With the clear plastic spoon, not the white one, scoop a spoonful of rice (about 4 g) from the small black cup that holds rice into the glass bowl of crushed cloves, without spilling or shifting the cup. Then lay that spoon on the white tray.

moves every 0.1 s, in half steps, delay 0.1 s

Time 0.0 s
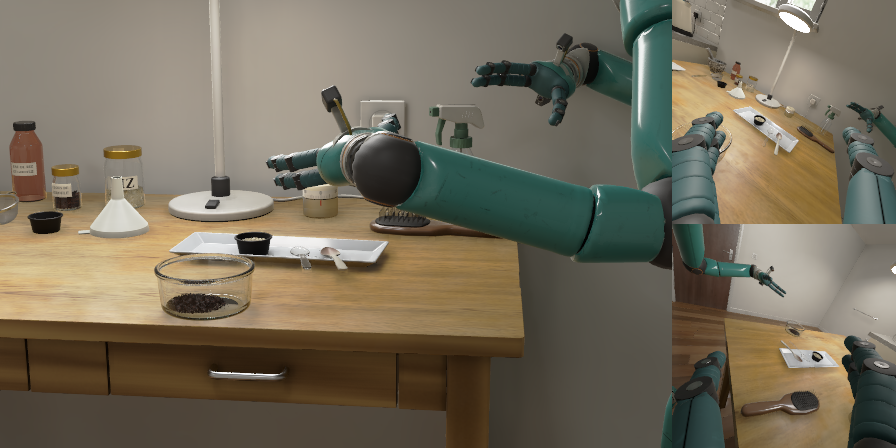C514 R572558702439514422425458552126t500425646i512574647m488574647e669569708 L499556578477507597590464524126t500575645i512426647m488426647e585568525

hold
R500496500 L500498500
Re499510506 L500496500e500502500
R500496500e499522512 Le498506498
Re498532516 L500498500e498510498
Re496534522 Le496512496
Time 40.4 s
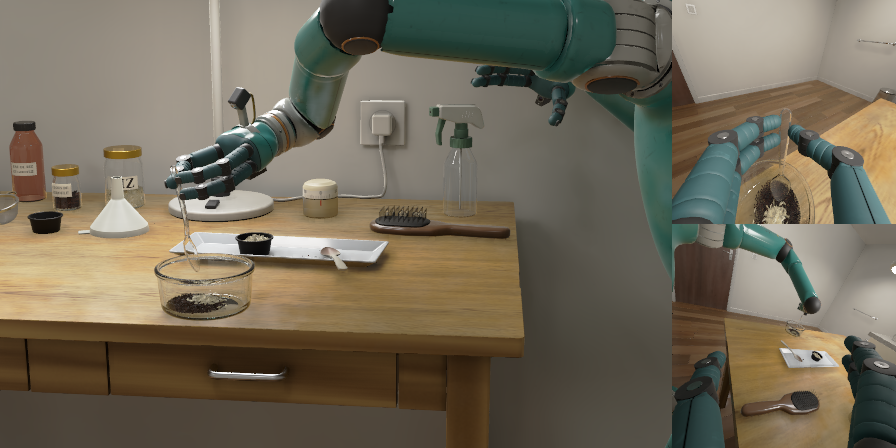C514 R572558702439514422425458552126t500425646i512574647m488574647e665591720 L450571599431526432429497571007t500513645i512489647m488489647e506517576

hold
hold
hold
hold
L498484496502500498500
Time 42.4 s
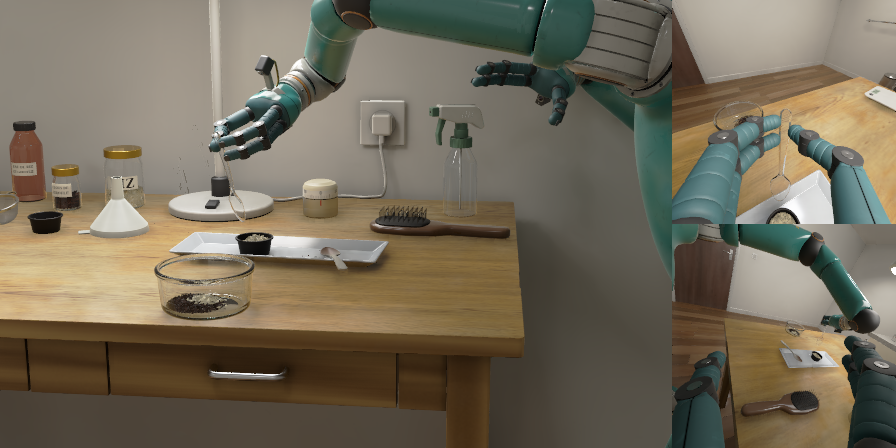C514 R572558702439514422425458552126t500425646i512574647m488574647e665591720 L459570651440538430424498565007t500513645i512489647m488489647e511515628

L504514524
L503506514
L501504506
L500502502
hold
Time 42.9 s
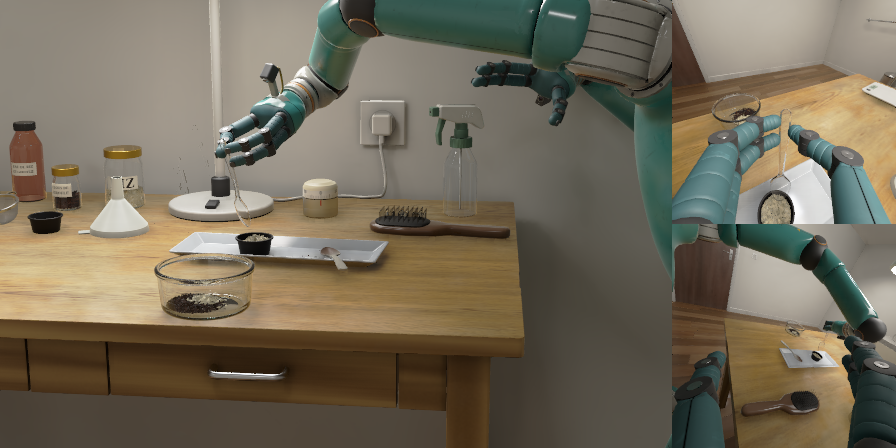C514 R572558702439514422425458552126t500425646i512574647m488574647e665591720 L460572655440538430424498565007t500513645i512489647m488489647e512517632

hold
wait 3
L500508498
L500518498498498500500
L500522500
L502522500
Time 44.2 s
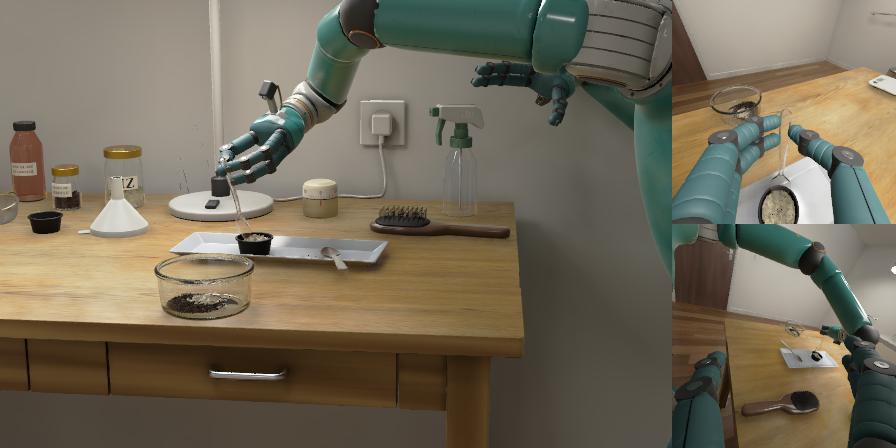C514 R572558702439514422425458552126t500425646i512574647m488574647e665591720 L460579655441540430423500564007t500513645i512489647m488489647e512521633

L498510496508500495500
L495510494507500493500
L493508495507500493500
L493508495509500493500
L495508494509500493500
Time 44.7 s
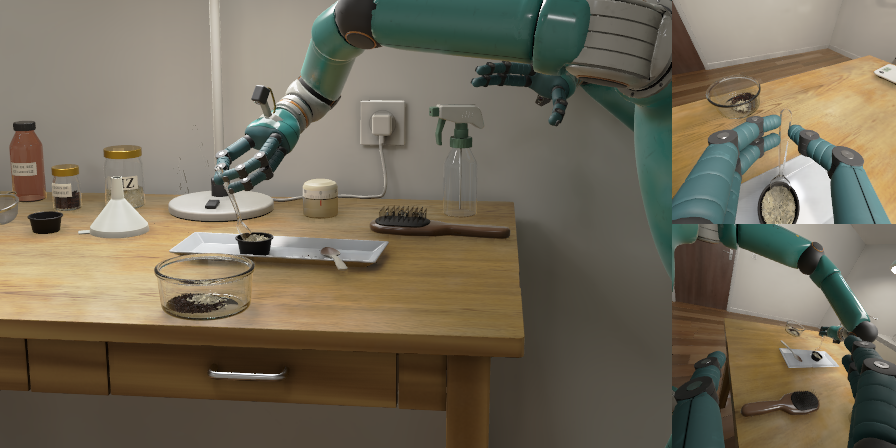C514 R572558702439514422425458552126t500425646i512574647m488574647e665591720 L459582654444548433423500564007t500513645i512489647m488489647e510520629

L495508494507500491500
L495508494507500491500
L495508494509500493500
L495510494509500493500
L495508494509500491500
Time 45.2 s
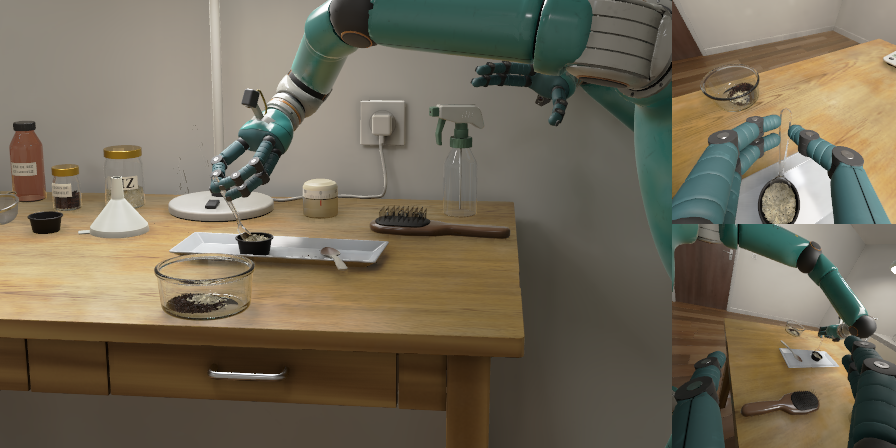C514 R572558702439514422425458552126t500425646i512574647m488574647e665591720 L457584652448557437423500564007t500513645i512489647m488489647e509520625

L496508496511500491500
L495508494509500491500
L495510494509500491500
L493510495511500491500
L495508494511500491500
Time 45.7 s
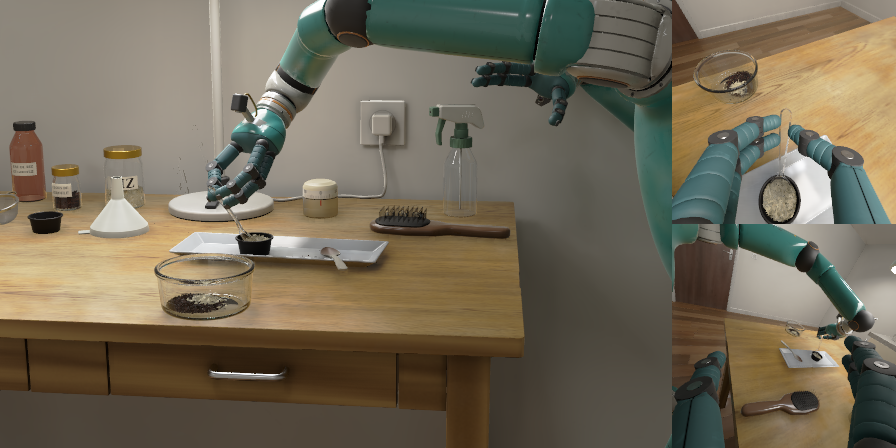C514 R572558702439514422425458552126t500425646i512574647m488574647e665591720 L456587651454567442423501564007t500513645i512489647m488489647e507519620

L497508494509498491500
L497510494509498493500
L495510494511498493500
L497510494511496491500
L497510494511496491500
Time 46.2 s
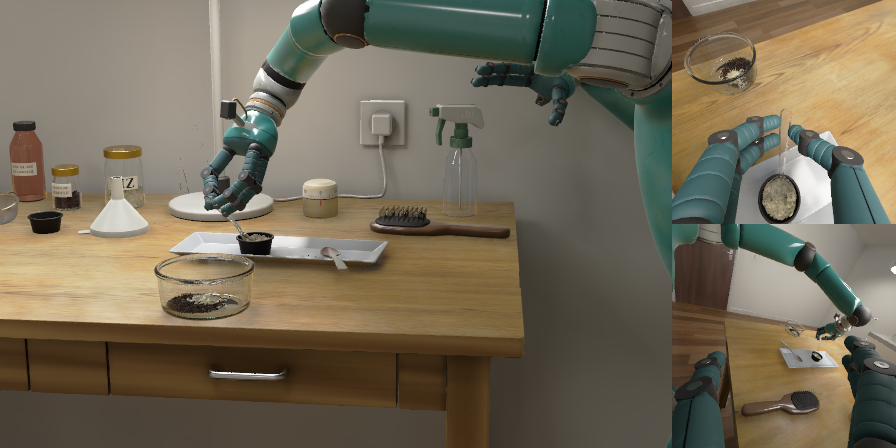C514 R572558702439514422425458552126t500425646i512574647m488574647e665591720 L455590650460576449422501563007t500513645i512489647m488489647e506519616

L497508494511496491500
L497508492511496489500
L497508490511496489500e498494484
L497508490511494491500
L499506490513492493500
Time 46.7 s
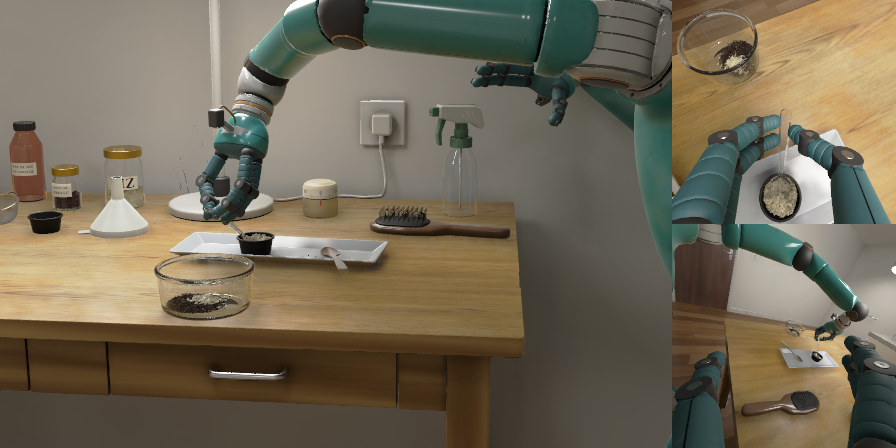C514 R572559702439514422425458552126t500425646i512574647m488574647e665591720 L455593648470585456420503560007t500513645i512489647m488489647e505519611

L499506488513492491500
L499504490511492491500
L501504490511492493500
L501506490511492493500
L501506490511492493500
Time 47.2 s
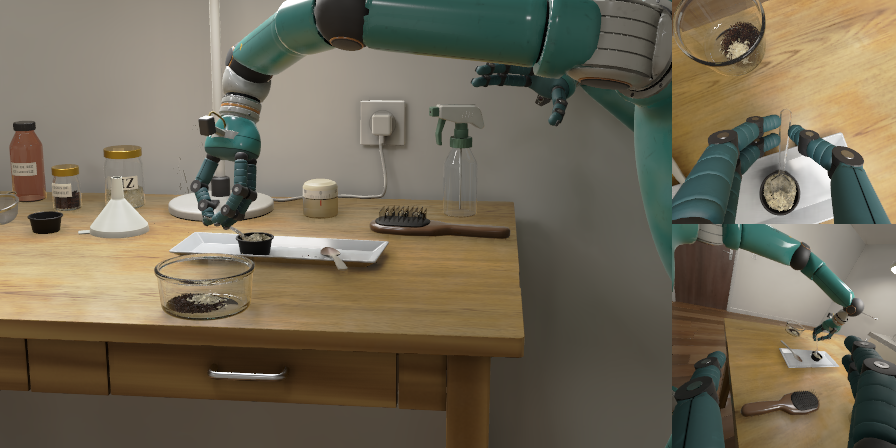C514 R572558702439514422425458552126t500425646i512574647m488574647e665591720 L455594645480591464415503553007t500513645i512489647m488489647e504519606

L501506490511492493500
L503506490511490493500
L503506490512490495500t500489495i500507497
L505508491512490495500
L505508489511490493500
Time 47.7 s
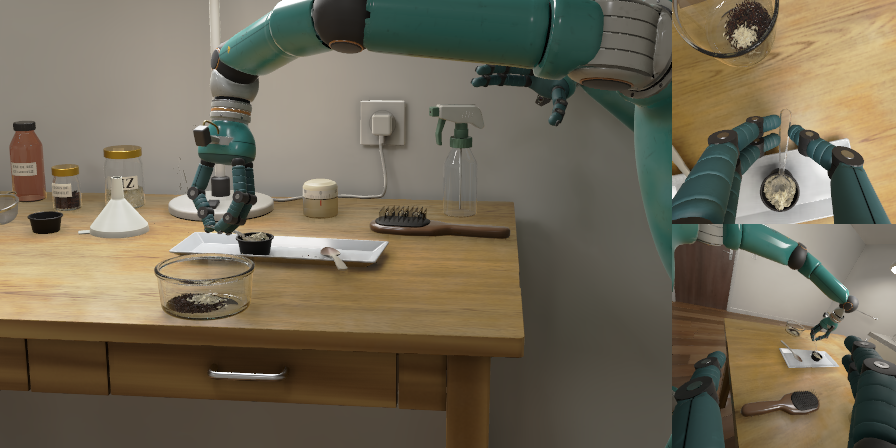C514 R572558702439514422425458552126t500425646i512574647m488574647e665591720 L456596642489596473411503546007t500513645i512488647m488489647e504519601

L505508489513490493500
L505508487515488492500
L507508489517488492500
L507510489517488492500
L509508489517486492500
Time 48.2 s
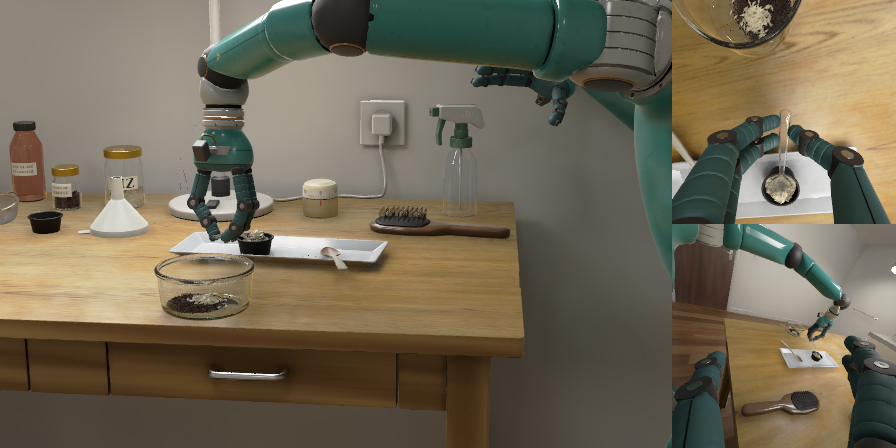C514 R572558702439514422425458552126t500425646i512574647m488574647e665591720 L458599640499599487407504536007t500513645i512488647m488489647e504519592

L509508489517486494500
L509506491517488494500
L507504493516490494500
L504502496510494497500
hold
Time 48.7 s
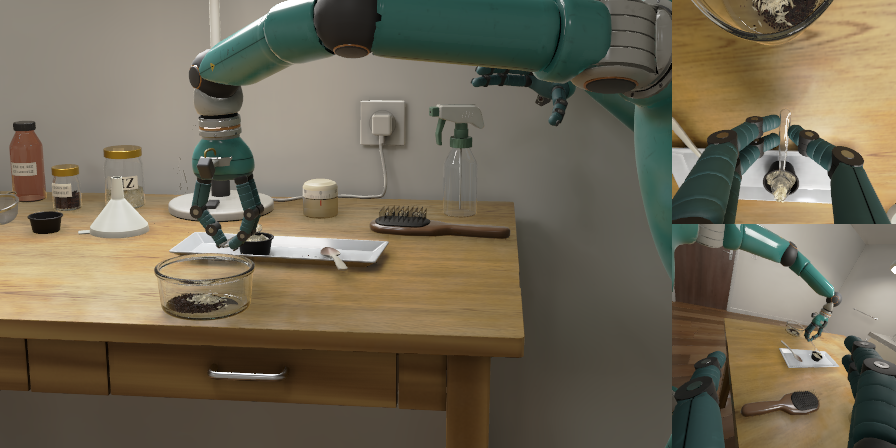C514 R572558702439514422425458552126t500425646i512574647m488574647e665591720 L460600638505600501404505527007t500513645i512488647m488489647e504519585

hold
hold
hold
hold
hold
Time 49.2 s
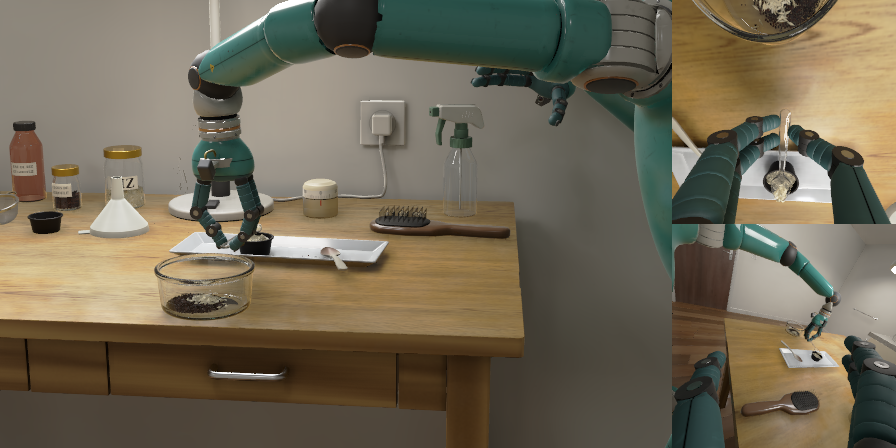C514 R572558702439514422425458552126t500425646i512574647m488574647e665591720 L460600638505600502404505526007t500513645i512488647m488489647e504519584

L499496492
L498490480502498500500
L498484466504496500500
L497478456504494500500
L496476446504494500500
L496474438502492498500
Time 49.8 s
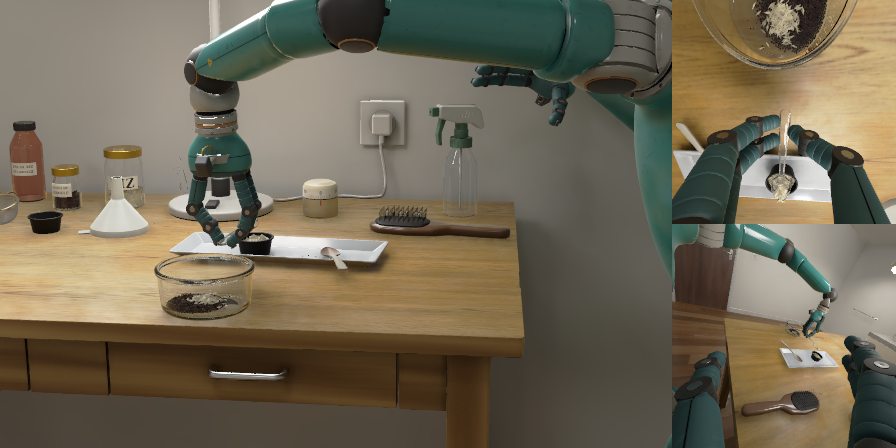C514 R572558702439514422425458552126t500425646i512574647m488574647e665591720 L460597631505600504403504524007t500513645i512488647m488489647e506516578

L495476432502492498500
L493480428502492500500
L492486424502490500500
L494490422500490500500
L496494420500490500500
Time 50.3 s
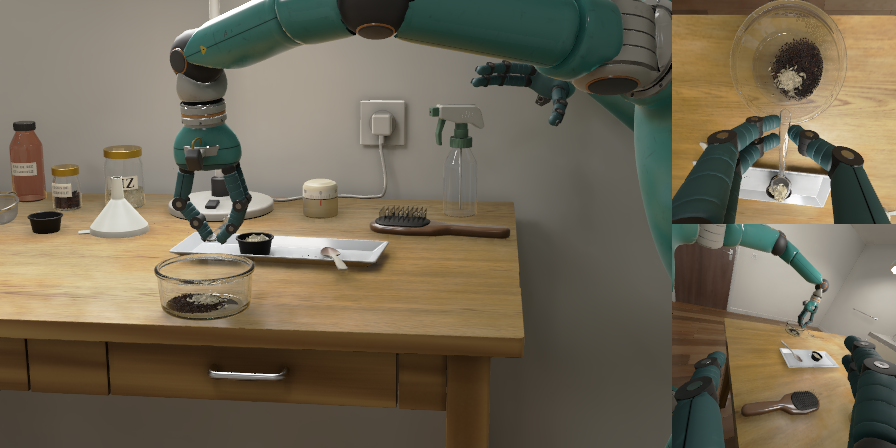C514 R572558702439514422425458552126t500425646i512574647m488574647e665591720 L458591610506600507401504515007t500513645i512488647m488489647e512511563

L496498418500490498500
L494500418500490498500
L492500420498490500500
L494498424498490502500
L494498426498492500500
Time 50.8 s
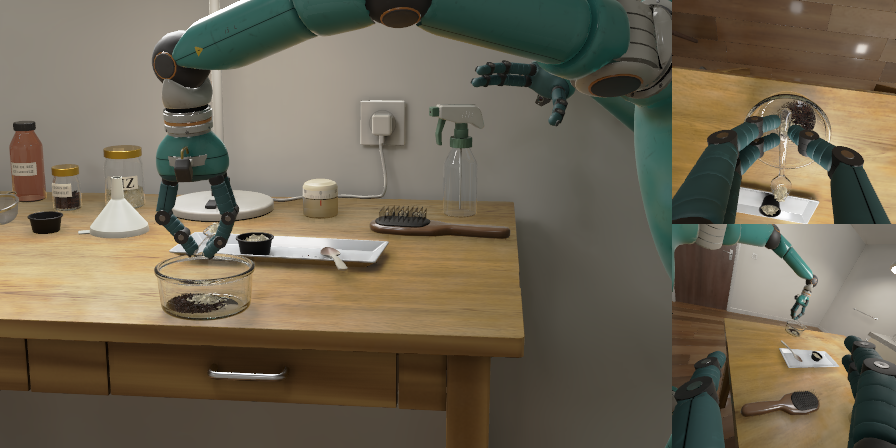C514 R572558702439514422425458552126t500425646i512574647m488574647e665591720 L456590590505600507400505506007t500513645i512488647m488489647e517508556

L496500440500494500500
L497500452500494500500
L496500464498494500500
L498500476
L499500488
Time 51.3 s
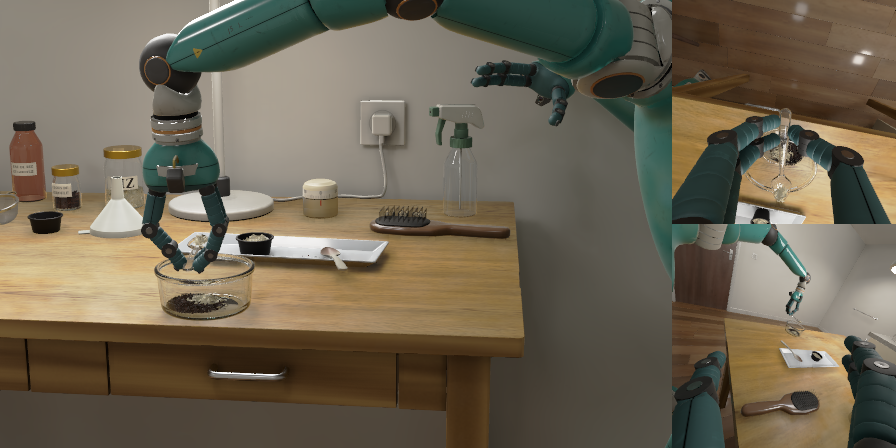C514 R572558702439514422425458552126t500425646i512574647m488574647e665591720 L454590575505600506400505500007t500513645i512488647m488489647e519506553

hold
L500500500
hold
hold
L494494503490506501500
L486488503480514502500
